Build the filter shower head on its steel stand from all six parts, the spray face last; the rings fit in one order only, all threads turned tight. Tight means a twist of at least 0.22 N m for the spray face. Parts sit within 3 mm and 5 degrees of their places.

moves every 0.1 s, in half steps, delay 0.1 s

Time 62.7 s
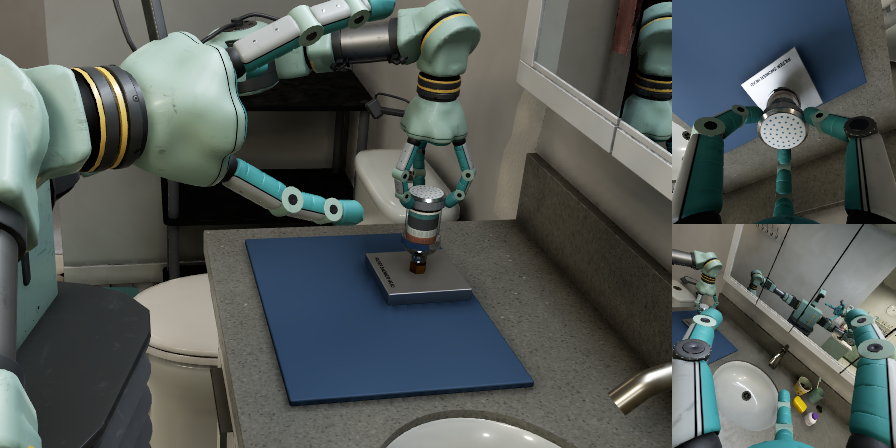C525 R501548400576507565565501424142t500418647i571541647m429541647e465583305 L541630554500600500502500600052t500533646i530482646m469483646e472584559

L497498498500652500500
L497498498500652500500i484511495m519507494
L497498498500650500500
L497498498500650500500
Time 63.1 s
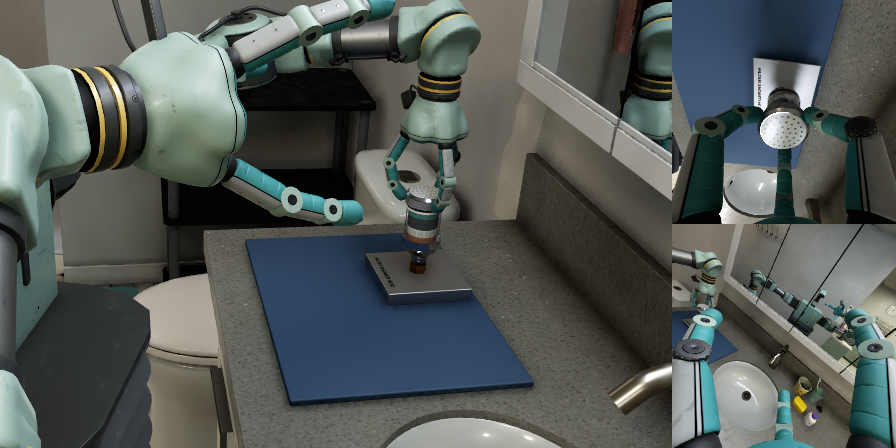C525 R501548400576507565565501424142t500418647i571541647m429541647e465583305 L541630554500600500579500561052t500533646i530482646m469483646e471582559

L497498498500650500500
L497498498500652500500
L496498500500652500500
L496498500498652499500
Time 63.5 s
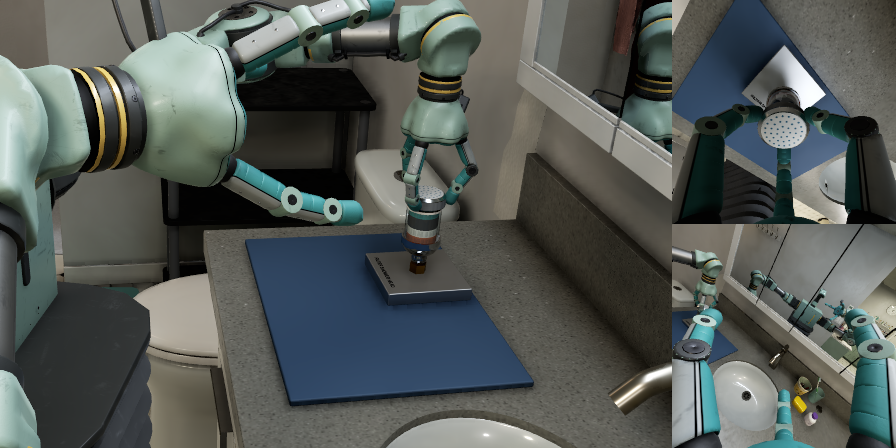C525 R501548400576507565565501424142t500418647i571541647m429541647e465583305 L541630553500600500597500477052t500533646i530483647m470483646e471579558

L496498500498650499500
L496498500500650500500
L497498498500650500500
L497498498500650500500i482509494m518508493
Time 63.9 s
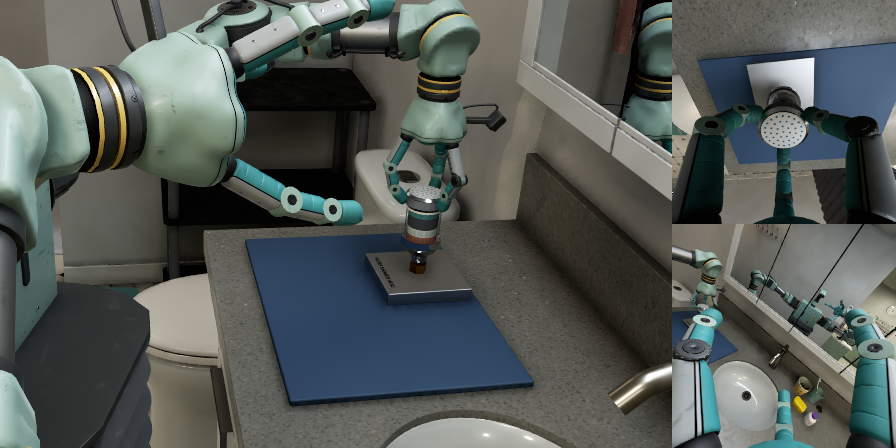C525 R501548400576507565565501424142t500418647i571541647m429541647e465583305 L541630553500600500543500410052t500533646i531483647m471482646e471577558

L496498500500644500500
L496498500500602500500
L498498499500554500500
L498498499i482508494m517509494
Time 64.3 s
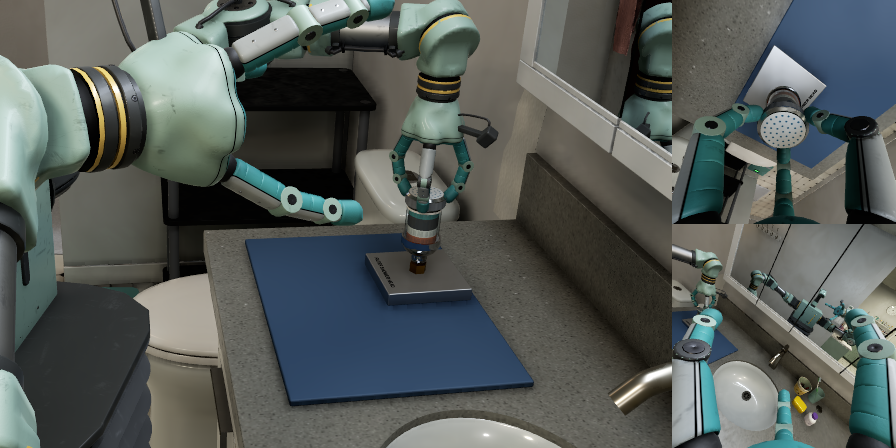C525 R501548400576507565565501424142t500418647i571541647m429541647e465583305 L541630553500600500471500404052t500533646i531483647m471482646e470576558

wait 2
Lt500490498i486507496m513507496
Lt500497499i495502499m505502499
Lt500501500i501500500m499500500
Lt500502500i502499500m499499500
Lt500503500i503498500m498498500
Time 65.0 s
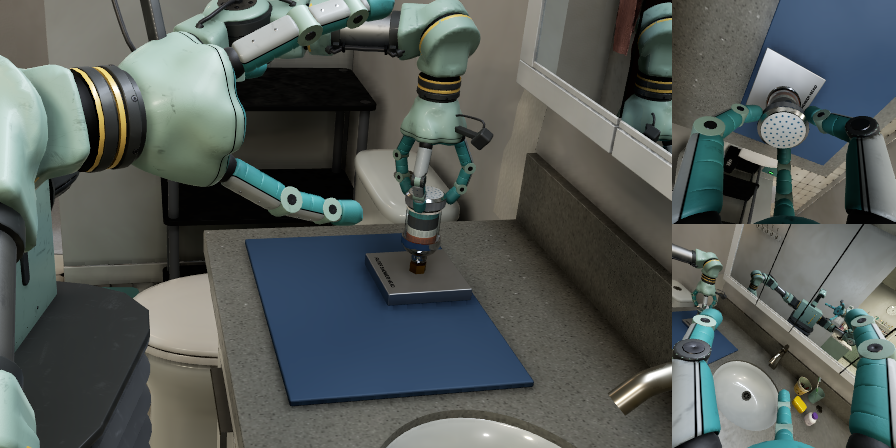C525 R501548400576507565565501424142t500418647i571541647m429541647e465583305 L541630553500600500467500406056t500535646i532482647m469482646e471576558

hold
hold
Lt500501500m499500500
L497496498500492500500t500503500i502499500m497499500
L496496500500452500500t500503500
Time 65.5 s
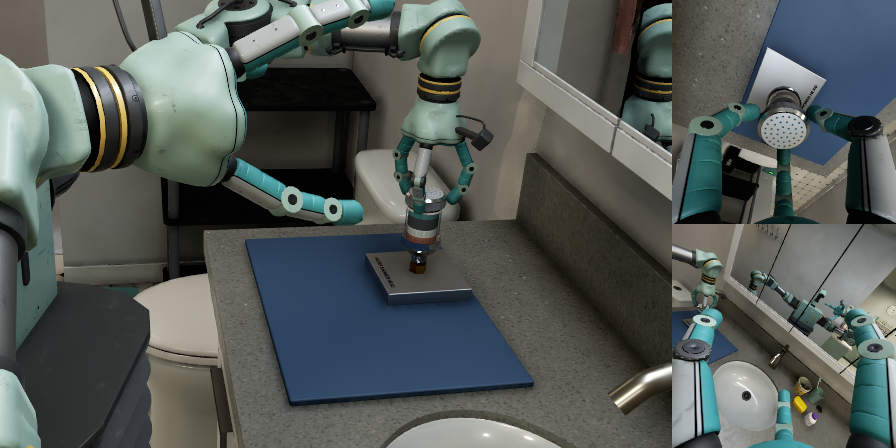C525 R501548400576507565565501424142t500418647i571541647m429541647e465583305 L541630553500600500467500406061t500538646i534480647m467481646e471576558

L497494501500406500500t500503500i501499500
L497494501500372500500
L498496499500358500500
L497496498500354500500
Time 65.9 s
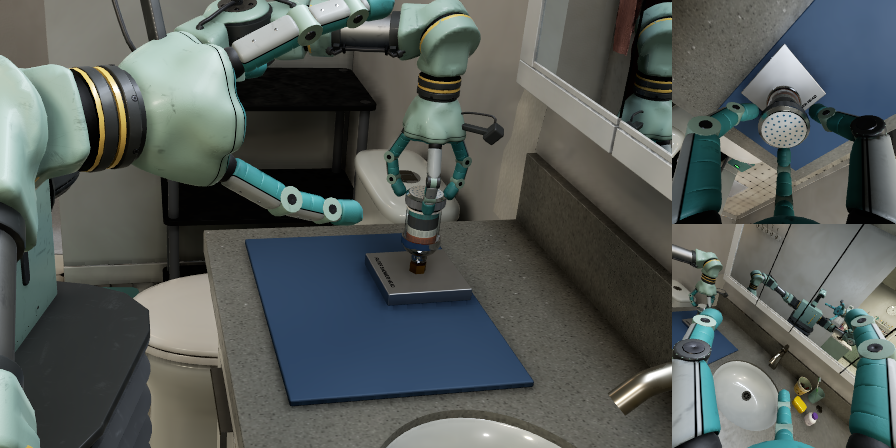C525 R501548400576507565565501424142t500418647i571541647m429541647e465583305 L541630553500600500520500402065t500541646i535479647m465480646e471577558

L497498498500354500500
L496496500502354501500
L497496498502354501500
L498496499502352501500
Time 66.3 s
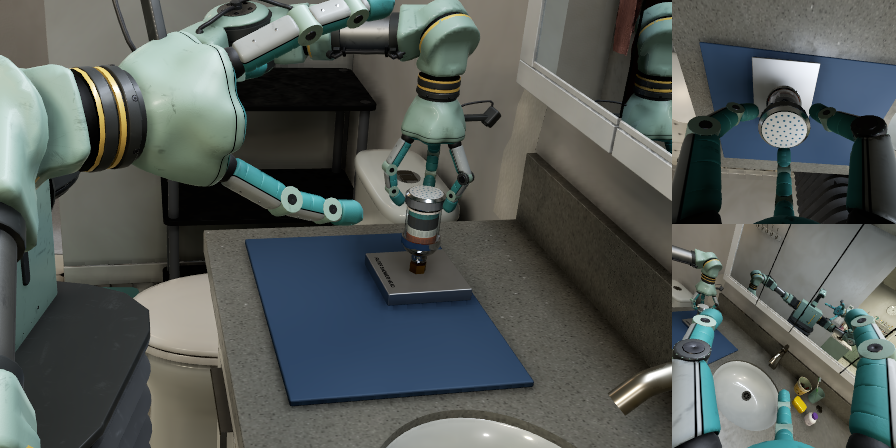C525 R501548400576507565565501424142t500418647i571541647m429541647e465583305 L541630553500600500588500452065t500541646i535479647m465480646e471579558

L497498498500352500500
L498498499501352498500
L497498498500354500500
L497496498502354501500
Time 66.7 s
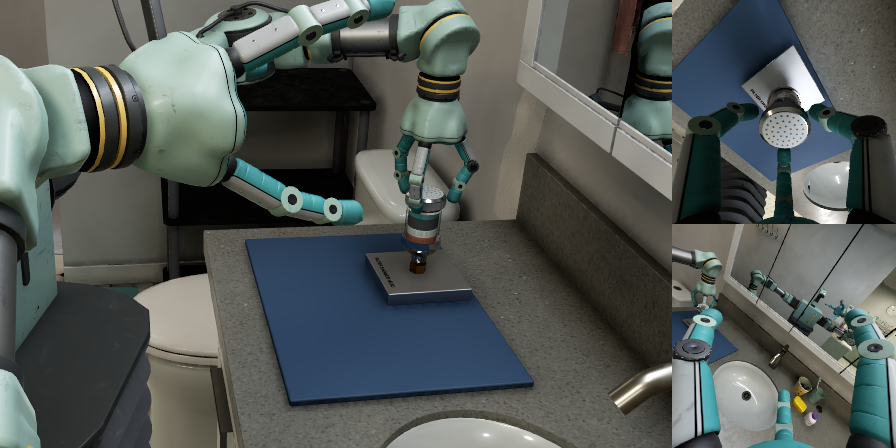C525 R501548400576507565565501424142t500418647i571541647m429541647e465583305 L541630554500600500593500536065t500541646i535479647m465480646e471582559

L498496499502354501500
L498496499502354501500
L499496497500354500500
L497496498500352500500
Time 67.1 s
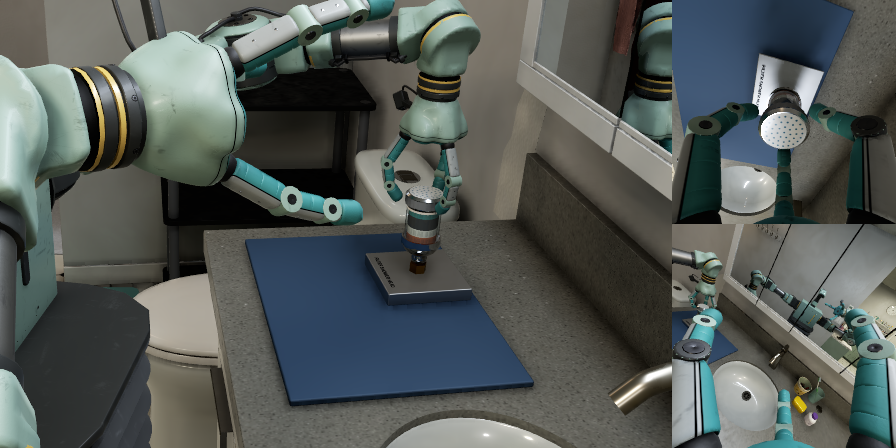C525 R501548400576507565565501424142t500418647i571541647m429541647e465583305 L541630554500600500533500594065t500541646i535479647m465480646e472584559

L497498498500352500500
L497498498500352500500
L497498498500354500500
L498496499502354501500
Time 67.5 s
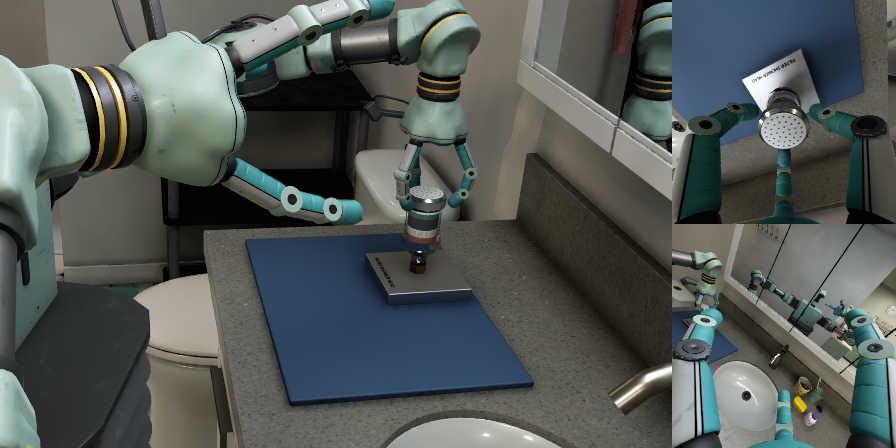C525 R501548400576507565565501424142t500418647i571541647m429541647e465583305 L541630553500600500448500586065t500541646i535479647m465480646e472587559

L498496499502354501500
L498496499502354501500
L498496499500362500500t500496500i496502500m503502500
L497496498500404500500i496503500m504502500
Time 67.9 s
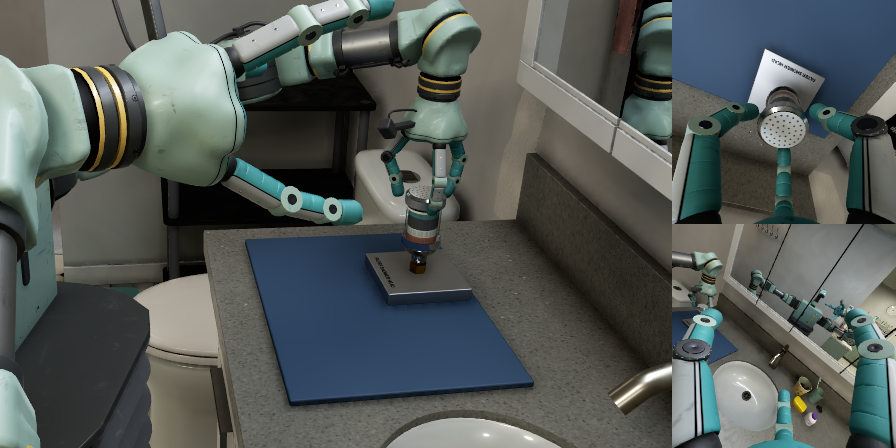C525 R501548400576507565565501424142t500418647i571541647m429541647e465583305 L541630554499600500401499517065t500541646i535479647m465480646e473589559

Lt500496500i496503500
Lt500496500i495503500m504502500
Lt500496500i499500500m504502500
Lt500496500m504502500
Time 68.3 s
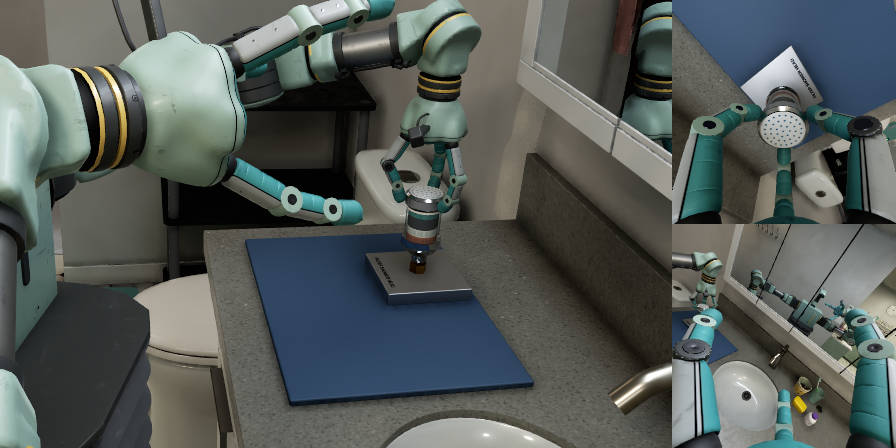C525 R501548400576507565565501424142t500418647i571541647m429541647e465583305 L541630553499600500401499485056t500535646i532482647m469482646e473590558

Lt500498500i495502499
L498498499t500493498i488507496m509505497
Lt500488496i481511493m515509494
L498498499500526500500t500487496i481511493m517510494
L497496498501574498500m516509494
L497496498501618498500
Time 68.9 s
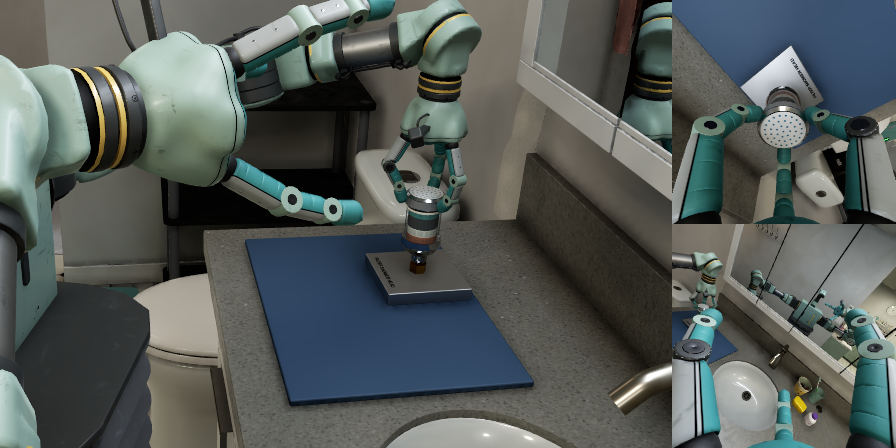C525 R501548400576507565565501424142t500418647i571541647m429541647e465583305 L541630553499600500400499493053t500534646i530482646m470483646e473589558

L497496498498642499500
L497496498500648500500i483511494
L497496498500650500500
L497496498500650500500
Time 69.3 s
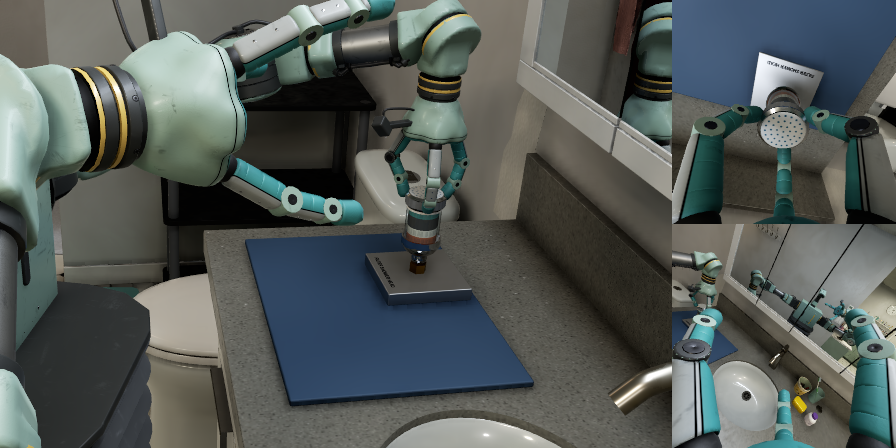C525 R501548400576507565565501424142t500418647i571541647m429541647e465583305 L541630553500600500426500567053t500534646i530482646m470483646e472587559

L497496498498652499500
L497498498498652499500
L497496498498650499500
L497496498500650500500i484511494m517507494
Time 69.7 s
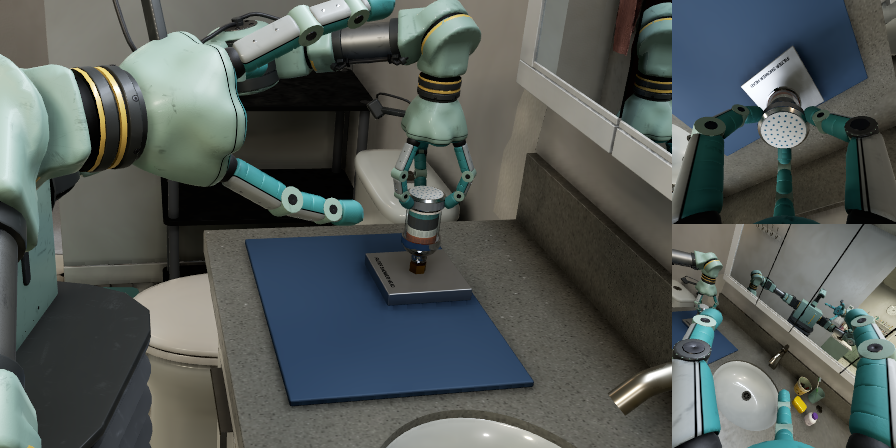C525 R501548400576507565565501424142t500418647i571541647m429541647e465583305 L541630553500600500507500600053t500534646i530482646m470484646e472584559

L497496498500650500500
L497496498500652500500
L496498500500652500500
L496496500500652500500
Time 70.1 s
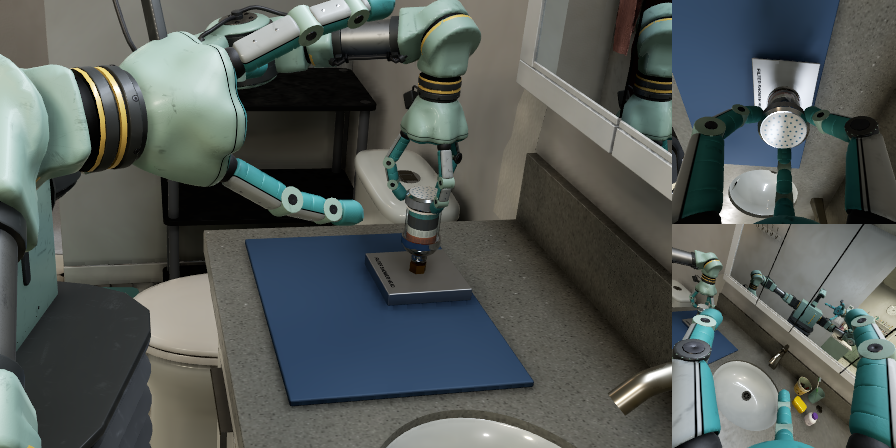C525 R501548400576507565565501424142t500418647i571541647m429541647e465583305 L541630553500600500582500558053t500534646i530482646m470483646e471581559

L496496500500650500500
L496496500500650500500
L496498500498650499500
L496498500500652500500
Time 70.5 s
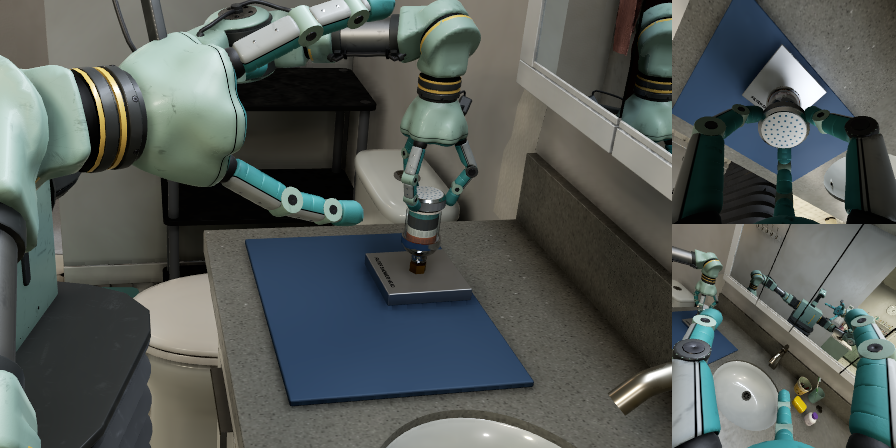C525 R501548400576507565565501424142t500418647i571541647m429541647e465583305 L541630553500600500596500473053t500534646i530483646m470483646e471579559

L496498500500652500500
L496496500500650500500
L497496501500650500500
L497498501500650500500
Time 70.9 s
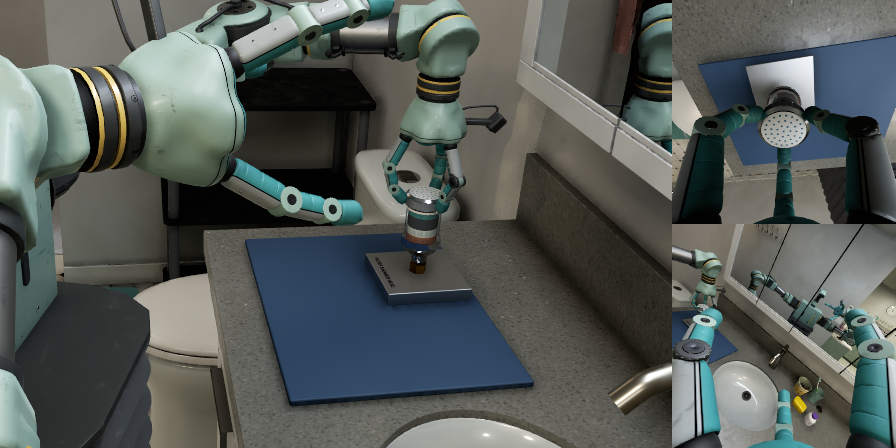C525 R501548400576507565565501424142t500418647i571541647m429541647e465583305 L541630553500600500539500408053t500534646i531483646m471483646e470577558

L497496501500652500500
L497496501500624500500
L497496501500578500500
hold
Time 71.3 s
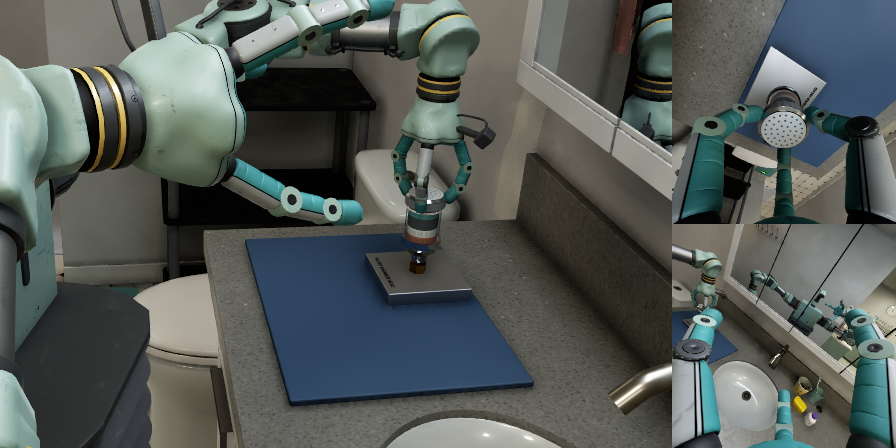C525 R501548400576507565565501424142t500418647i571541647m429541647e465583305 L541630553500600499460500408053t500534646i531483646m471483646e470576558

hold
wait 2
Lt500490497i488509496m512505496
Lt500497499i496503499m504502499
Lt500501500i501500500m499500500
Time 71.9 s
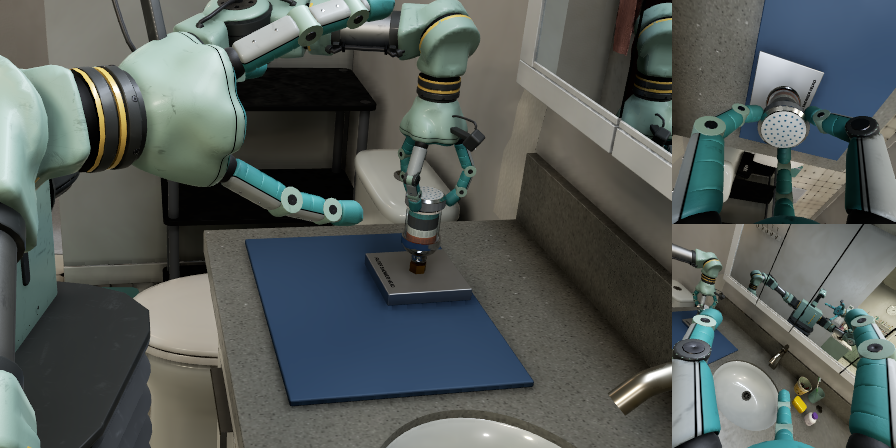C525 R501548400576507565565501424142t500418647i571541647m429541647e465583305 L541630554500600499452499412055t500536646i532483647m470483646e470576558

L497496498t500502500i501499500m498499500
Lt500502500i502498500m497498500
hold
L497498498500492500500t500503500i503498500m497498500
L497498498500450500500
L498498499500402500500t500503500m498499500
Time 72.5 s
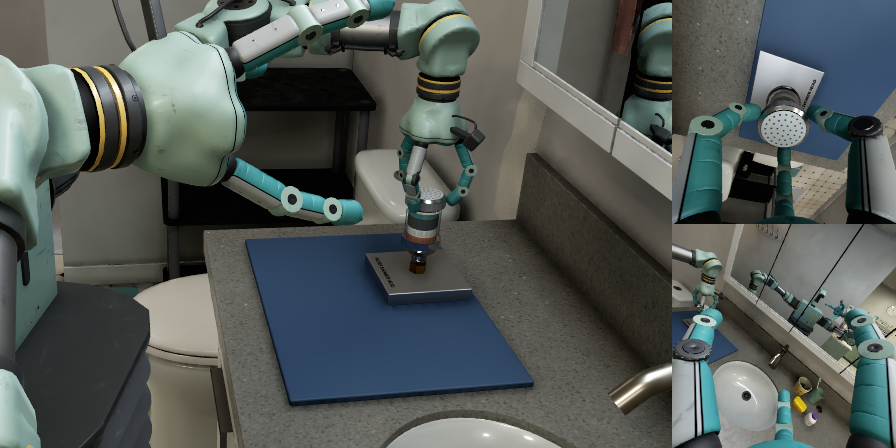C525 R501548400576507565565501424142t500418647i571541647m429541647e465583305 L541630553500600500455500411061t500539646i534481647m467481646e470576558

L498496499500368500500i501499500m498499500
L498496499502354501500i500499500
L497498498502350501500
L497498498502350501500m499499501
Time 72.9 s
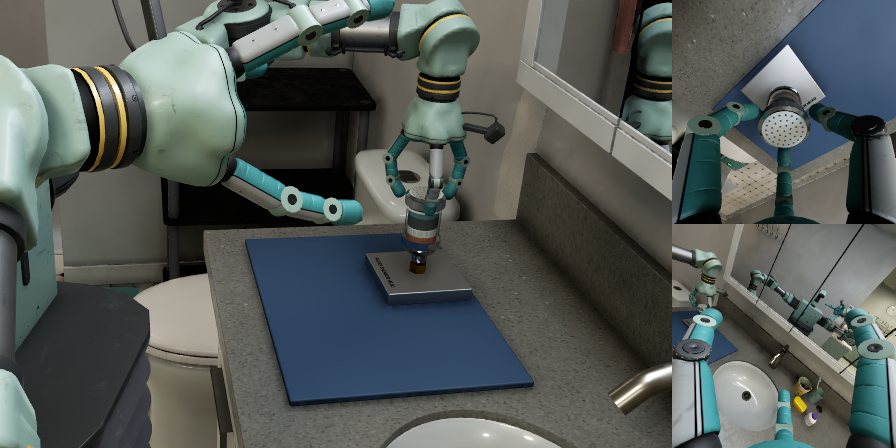C525 R501548400576507565565501424142t500418647i571541647m429541647e465583305 L541630553500600500528500404065t500541646i535480647m465480646e471578558

L497498498500350500500
L497496498501350498500
L497496498501348498500
L498496499502348501500
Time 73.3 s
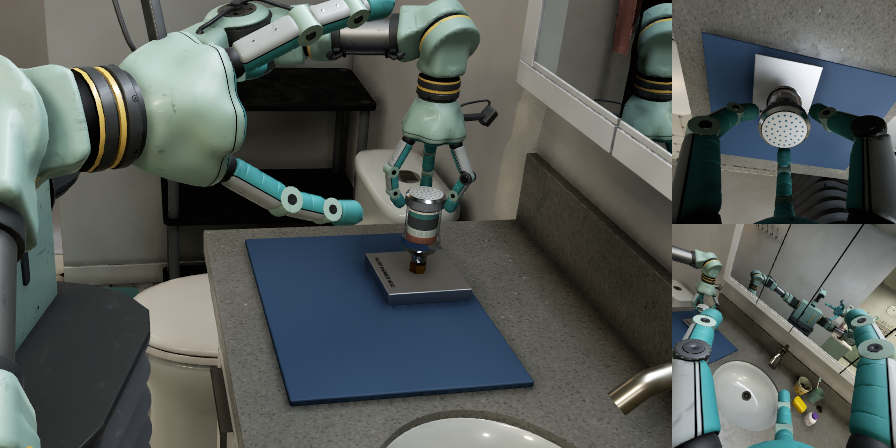C525 R501548400576507565565501424142t500418647i571541647m429541647e465583305 L541630553500600500592500461066t500541646i535480647m464479647e470580559

L498496499500348500500
L498498499500350500500
L497498498500350500500
L497496498500350500500
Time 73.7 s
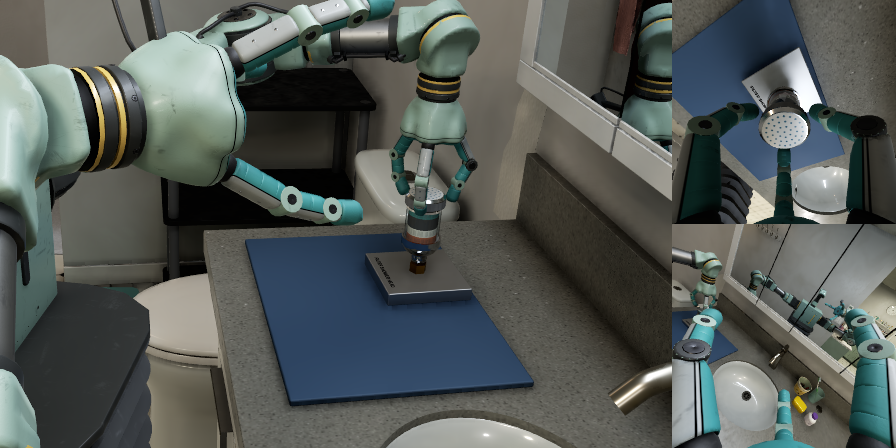C525 R501548400576507565565501424142t500418647i571541647m429541647e465583305 L541630554500600500588500548066t500541646i535480647m464479647e471582559

L497496498500350500500
L498496499502350501500
L498496499502348501500
L499496497500348500500
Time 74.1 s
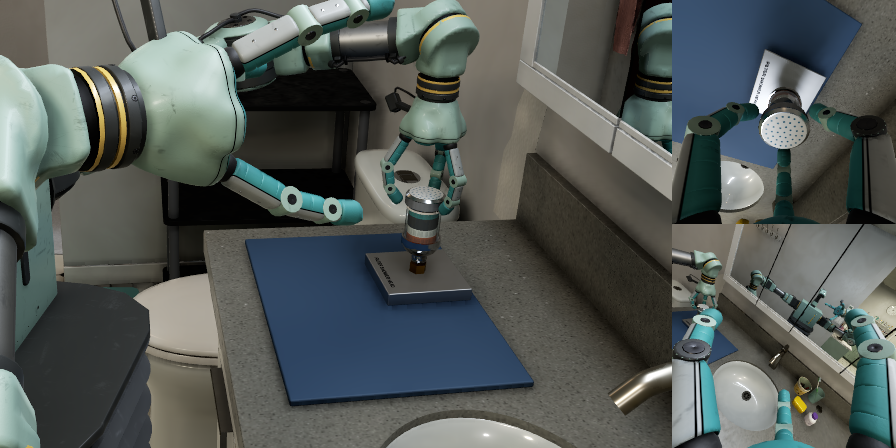C525 R501548400576507565565501424142t500418647i571541647m429541647e465583305 L541630554500600500518500598066t500541646i535480647m464479647e472584559

L498498496500348500500
L497498498500350500500
L497498498500350500500
L498496499500350500500
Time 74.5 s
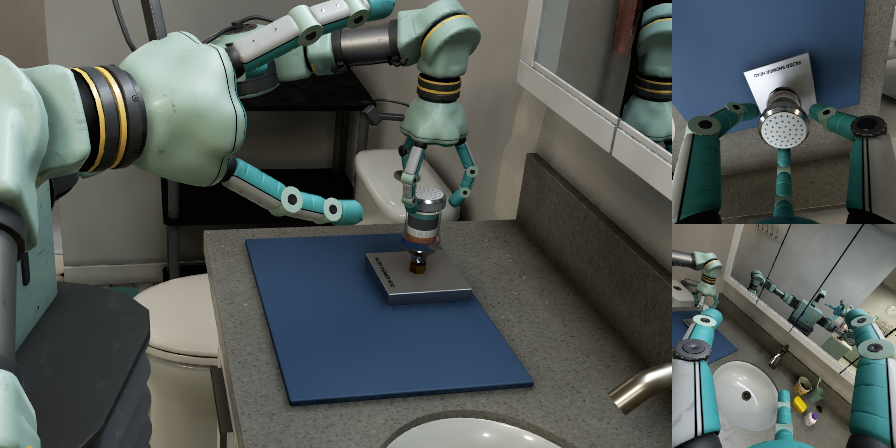C525 R501548400576507565565501424142t500418647i571541647m429541647e465583305 L541630553500600500435500576066t500541646i535480647m464479647e472587559

L498496499500350500500
L498496499500358500500t500496500i496502500m504502500
L497498498500400500500m505503500
Lt500495500i496502500
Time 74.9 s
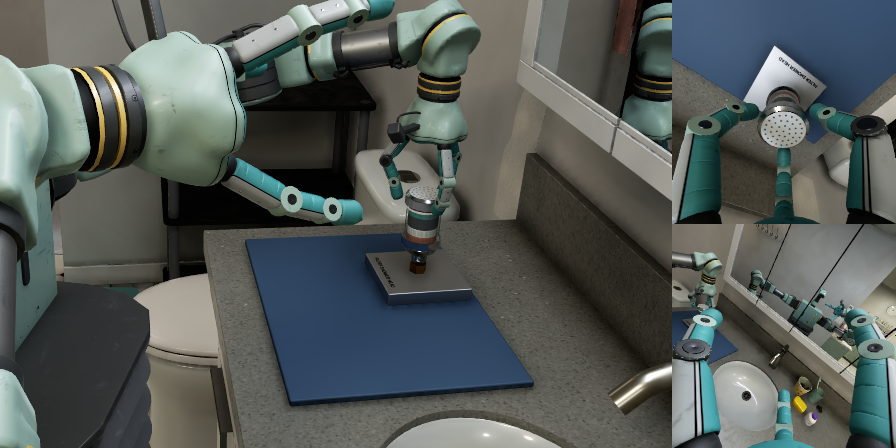C525 R501548400576507565565501424142t500418647i571541647m429541647e465583305 L541630554500600500400500500063t500539646i534480647m465480647e473590559

L497496498t500496500i496503500m505503500
Lt500496500i496503500m505503500
Lt500499500i499500500m501501500
Lt500496499i493503498m507504498
Lt500491497i487507495m513508495
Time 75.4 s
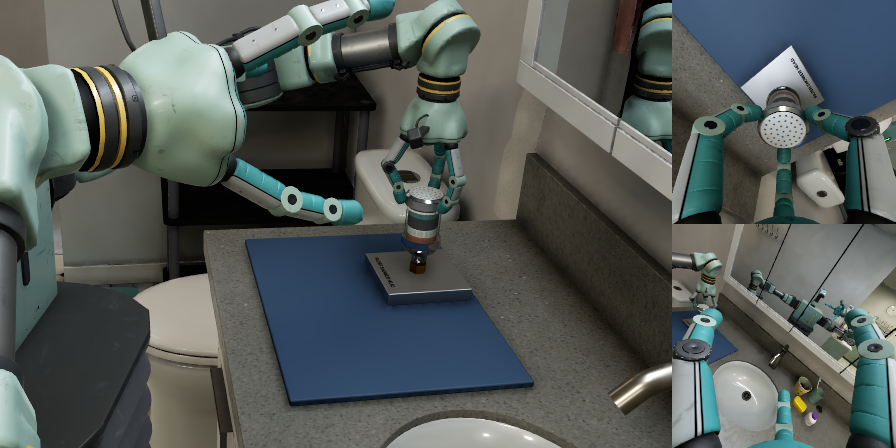C525 R501548400576507565565501424142t500418647i571541647m429541647e465583305 L541630553500600500401500486054t500535646i531482646m470482647e473590559

Lt500486496i482510493m518511493
L497496498500528500500t500487496
L497496498500574500500m517510494
L497496498500618500500m517509494
L497496498500642500500
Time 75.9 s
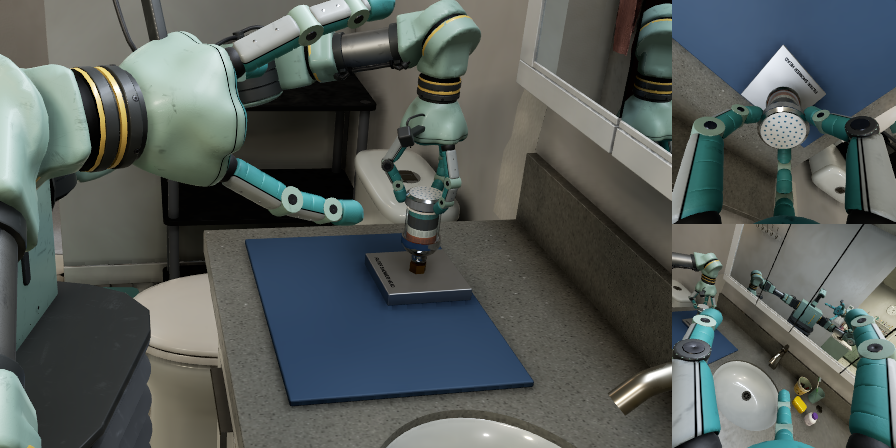C525 R501548400576507565565501424142t500418647i571541647m429541647e465583305 L541631553499600500402500521053t500534646i530482646m470483646e473589559

L497496498500648500500
L497496498500650500500
L497494498498650499500
L497496498498652499500
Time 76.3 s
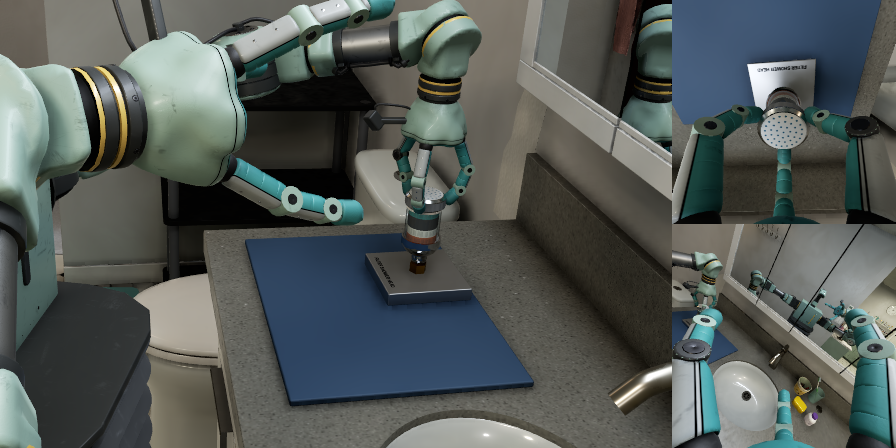C525 R501548400576507565565501424142t500418647i571541647m429541647e465583305 L541631553499600500454499589053t500534646i530482646m470483647e472586559

L497496498498652499500
L497496498500652500500i485511495m518508494
L497496498500650500500
L497496498500650500500
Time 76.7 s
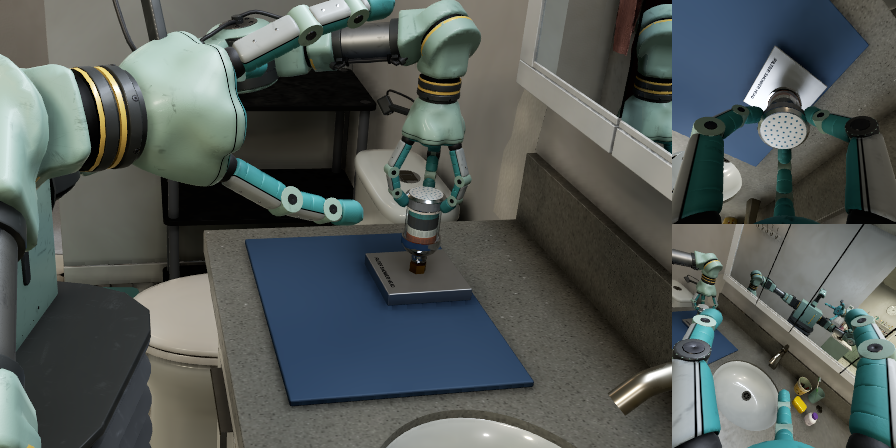C525 R501548400576507565565501424142t500418647i571541647m429541647e465583305 L541631553500600500540500591052t500534646i530483646m470483647e472583559

L496496500498650499500
L496496500498652499500
L496496500498652499500
L496496500500652500500
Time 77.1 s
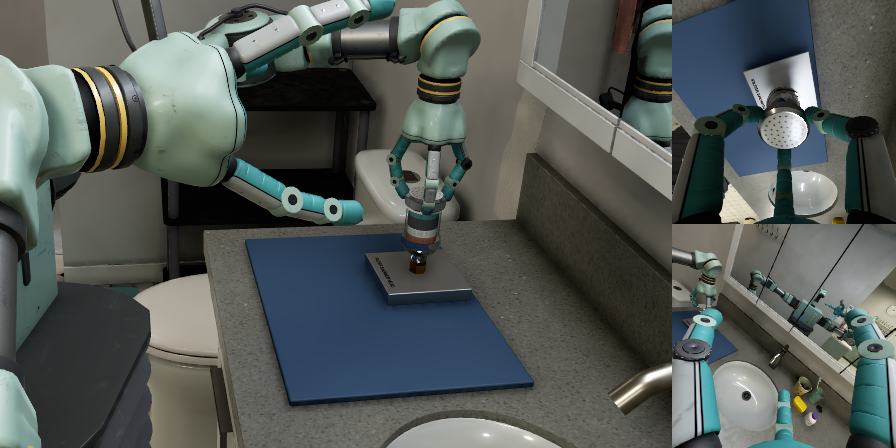C525 R501548400576507565565501424142t500418647i571541647m429541647e465583305 L541631553500600500597500526052t500534646i530483646m470483647e471581559

L496496500501650498500
L496496500501650498500
L496496500500650500500
L496496500500650500500
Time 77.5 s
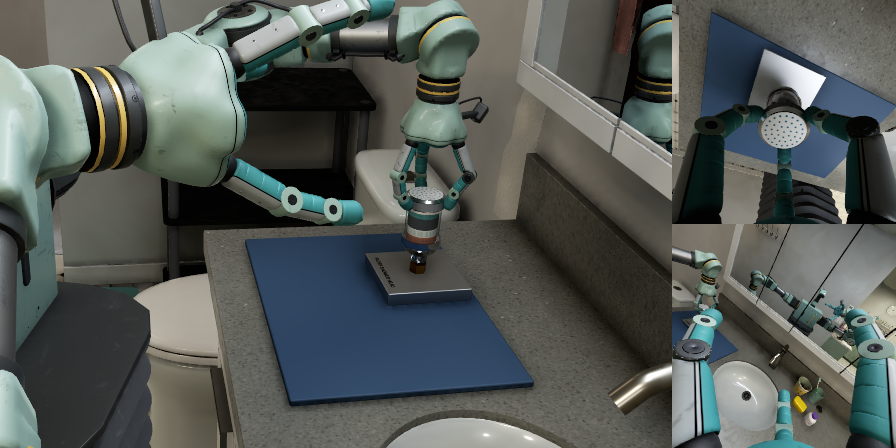C525 R501548400576507565565501424142t500418647i571541647m429541647e465583305 L541631553500600500581500441052t500534646i530484646m470483646e470579559

L497496501500650500500
L497496501500652500500
L498496499500652500500i483508494
L498496499500652500500
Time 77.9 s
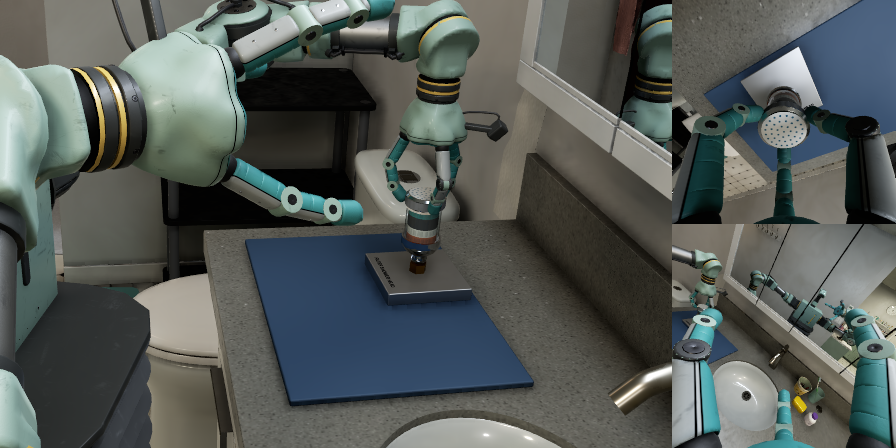C525 R501548400576507565565501424142t500418647i571541647m429541647e465583305 L541631553500600500505500400052t500534646i531484646m471483646e470577558

L498496499500624500500
L496496500500576500500
hold
L497496498500510500500
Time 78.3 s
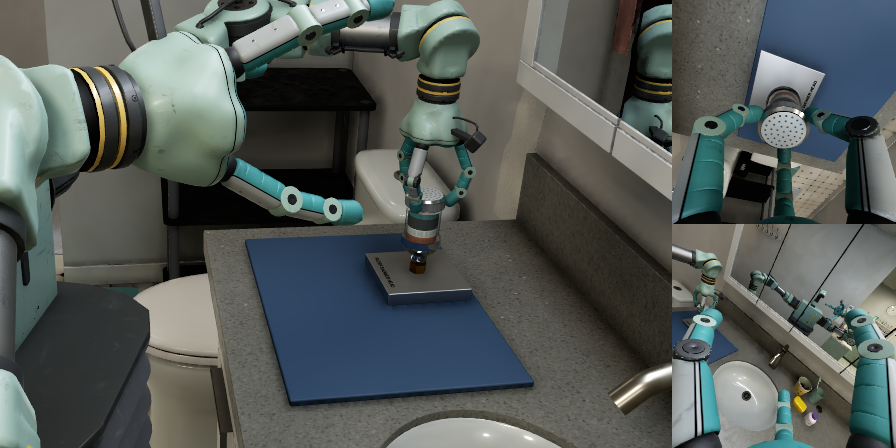C525 R501548400576507565565501424142t500418647i571541647m429541647e465583305 L541631553500600500452500412052t500534646i530483646m470483646e470576558

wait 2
Lt500491498i488507496m513506496
Lt500497499i496502499m505502499
Lt500501500i501500500m499500500
Lt500502500i502499500m498499500
Lt500503500i502499500m498499500
Lm498499500
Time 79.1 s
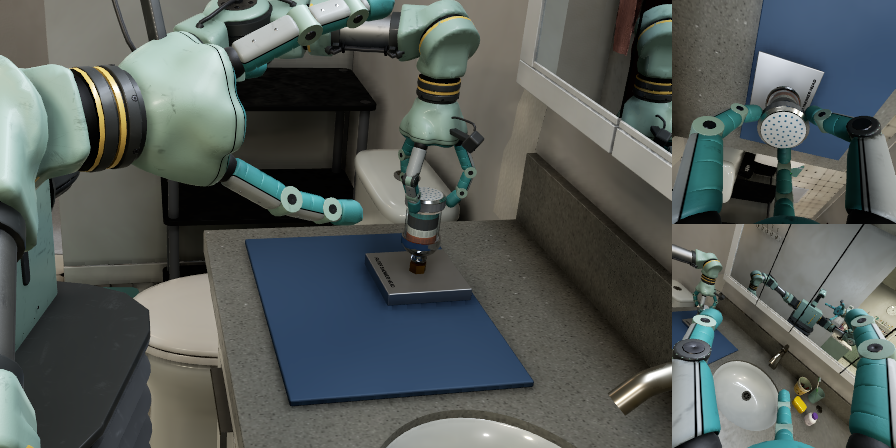C525 R501548400576507565565501424142t500418647i571541647m429541647e465583305 L541631553500600500451500413058t500537646i533481646m468482647e470576558

hold
L498496499m498499500
L498496499500492500500t500503500i502498500m497498500
L498496499500450500500
L497496498500402500500
L496498500500366500500
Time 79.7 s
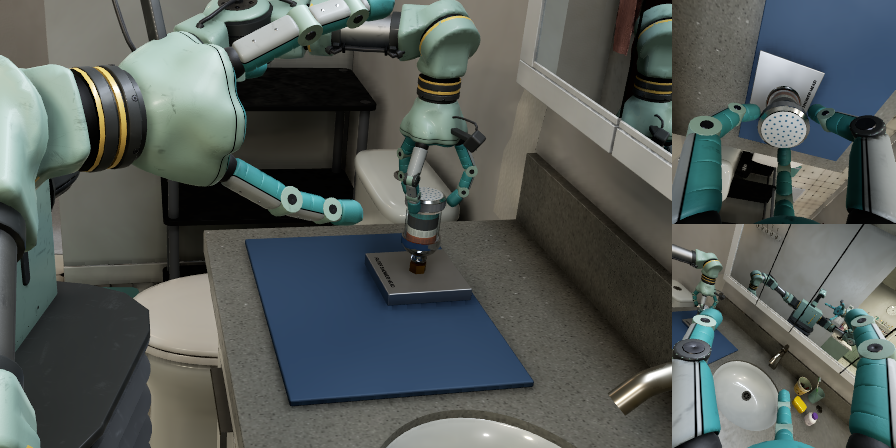C525 R501548400576507565565501424142t500418647i571541647m429541647e465583305 L541631553500600500464500407064t500540646i535480646m465480647e471576558

L496498500500354500500
L497498501502350501500
L498496499502350501500
L497496498502350501500
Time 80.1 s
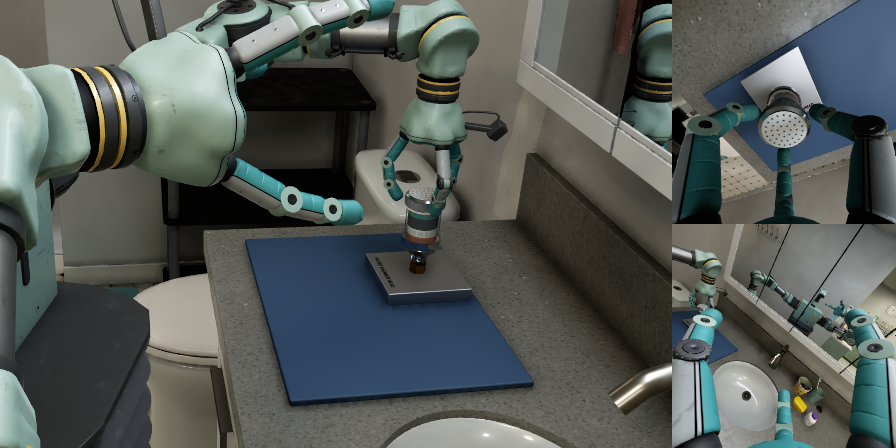C525 R501548400576507565565501424142t500418647i571541647m429541647e465583305 L541631554500600500547500412065t500541646i535480646m465480647e471578558

L497496498501350498500
L497496498501348498500
L498498499500348500500
L499496497500350500500
